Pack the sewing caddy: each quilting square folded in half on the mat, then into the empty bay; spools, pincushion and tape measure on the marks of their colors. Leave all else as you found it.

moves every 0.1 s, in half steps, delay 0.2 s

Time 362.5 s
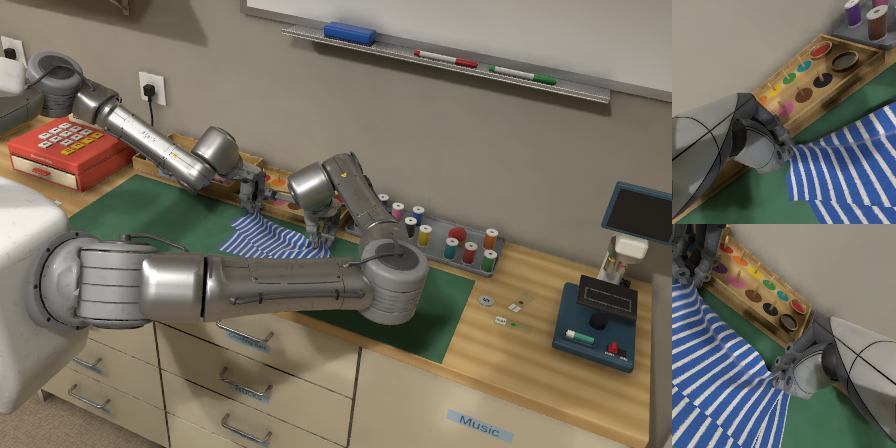C534 R504705536500600500535500594000t517542635i527555636m506558636r489551632e530647432 L463705564500600500455500411000t519450632i525438636m506443635r489446631e365626545

Rt504535483i494481491m499489494r500502500 L498496499t502476488i497519492m500508496r500499500
Rt501517492i497496497m500500498r500512501 Lt499493496i499507496m501497499r500490501
R498496499t498491499i500517501m500512499r500522501 L497494497t496517502i500490499m501488500r500481501
R498494499t496477500i500523499m500518500r500526501 L497494497t495530502i499483499m501483500r500477501
Rt496474500i499524499m500523500r500516499 L497492497t494533502i499480500m500484500r500486499
R498494499t497483500i499514499m500515500r500509499 Lt497518501i500488501m500486501r500490499
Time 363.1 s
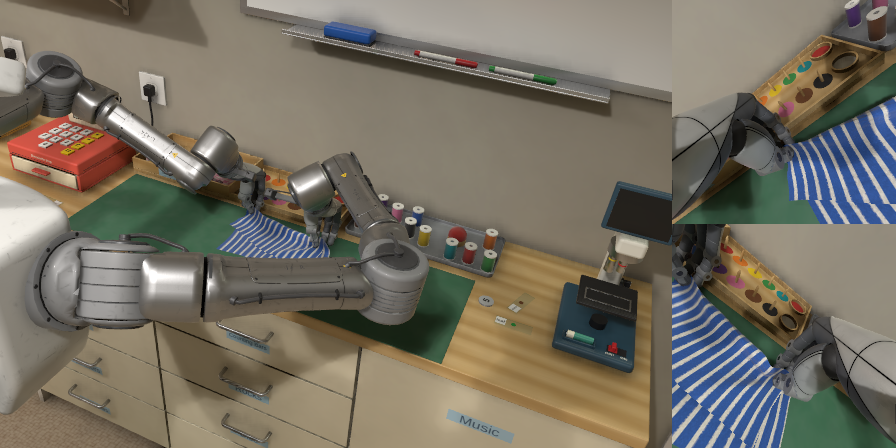C534 R504705536500600500535500594026t515530634i525573636m506571635r489575633e530647432 L463705564500600500455500411025t515469634i525426635m507429635r489425632e365626545

R498494499t499495500i500505500m500507500r500505499 L497494497t499505500r500495499
R498494499 L497494495
R498494499t500501500i500499500 Lm500499500
Ri500499500
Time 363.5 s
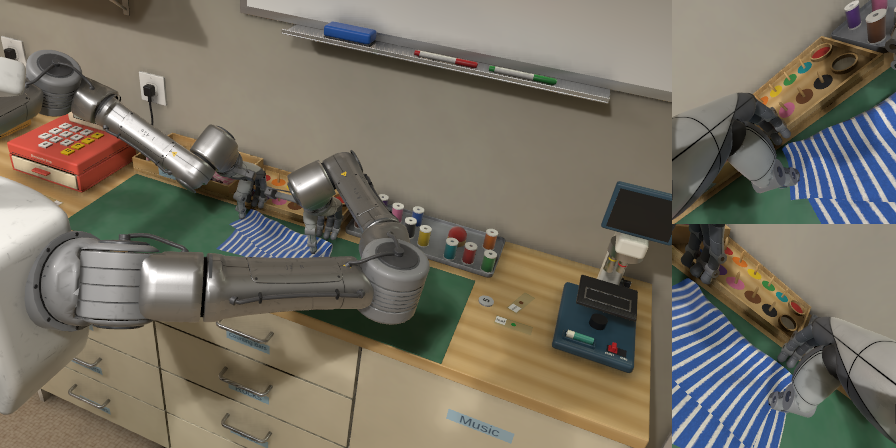C534 R504704536500600500535500594046t513519634i525582635m506582635r489581631e530647432 L463704564500600500455500411045t514480634i525418636m507419636r489419631e365625545

L496496499
hold
hold
R498488499 L497488497
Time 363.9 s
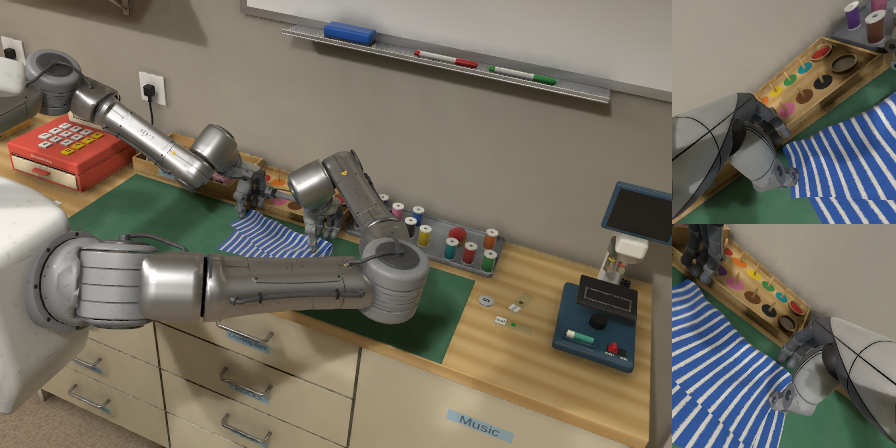C534 R504704536500600500535500594045t514520634i525581635m506582635r489582631e530647432 L462703563500600500455500411045t514480634i525418636m507419635r489418631e365625546

R495478497498502501500 L495478495498502501500e498482499
R486470487494502502500 L489472488494508502500
R479470474490504503500 L485472481493514504500
R472476464489508505500 L481478474491518506500
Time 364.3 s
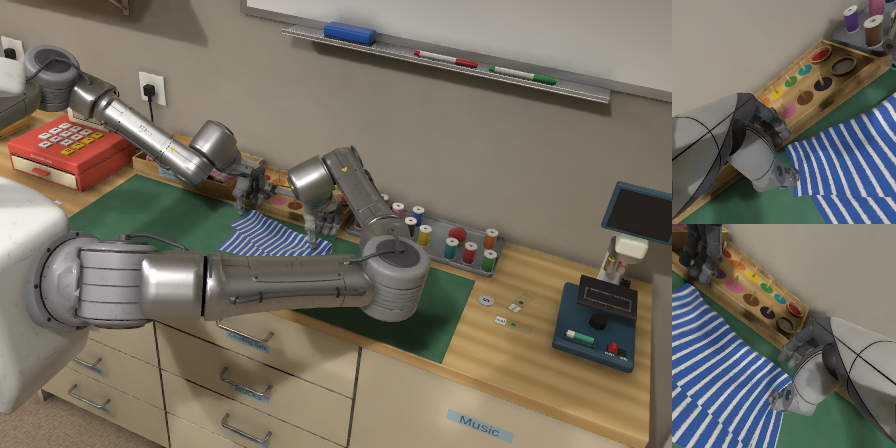C534 R503701535499600498536502593045t514520634i525581635m506582635r489582631e530645432 L462700562499600498453498412045t514480634i525418636m507419635r489418631e363621546

R466484457489510505500 L478486473489518507500
R465494453489510505500 L478496471489520507500
R467504453489512505500 L477504469489520507500
R470514456489512505500 L478512471491518506500
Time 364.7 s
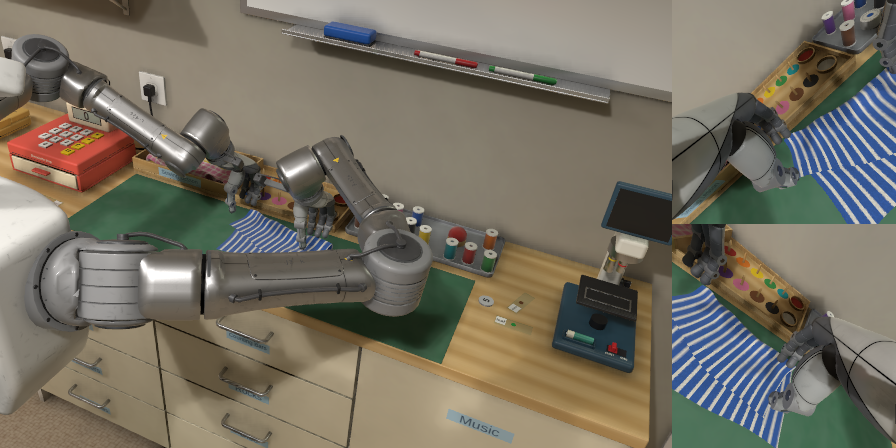C534 R496697525495599490543511590045t514520634i525581635m506582635r489582631e531642431 L457698555493599491440489421045t514480634i525418636m507419635r489418631e359618547

R473520461490510503500 L482520472493516506500
R478518473494506502500 L487518481495512503500e499508502
R485514481496504501500 L490514486e498502501
R491506490 L494506491498502501500e502502499
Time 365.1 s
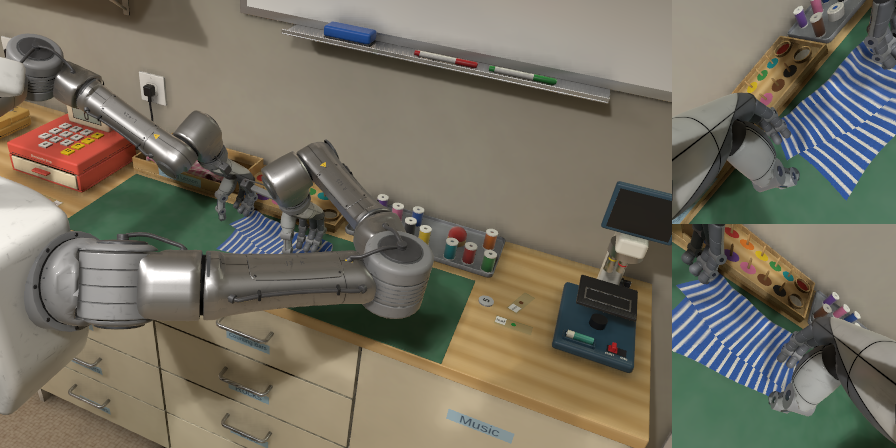C534 R491701518492599486548516586045t514520634i525581635m506582635r489582631e531642430 L454701551488599488433483428045t514480634i525418636m507419635r489418631e357619547

L497500497500502500500
hold
R498498499
L496500499
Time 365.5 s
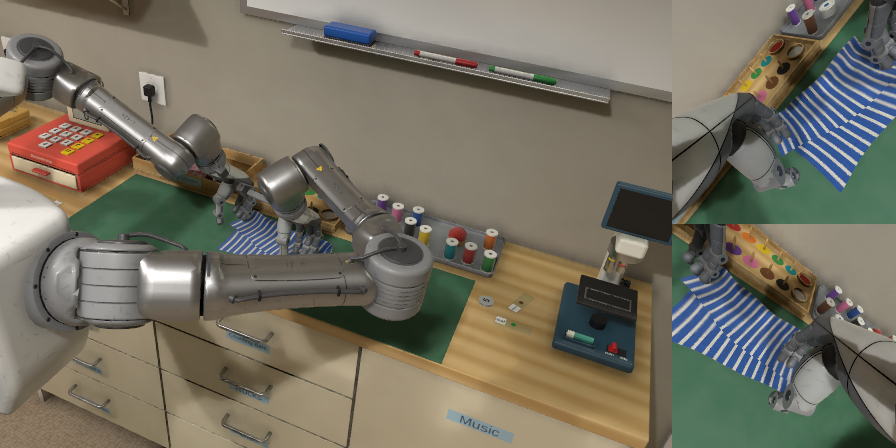C534 R490702517492599485549517586045t514520634i525581635m506582635r489582631e531643430 L454702550488599488432483429045t514480634i525418636m507419635r489418631e357618547

R498500499 L496502499
R498504499 L498504499
R498510499 L498508499
R498512499 L498512499
R498514499 L498514501
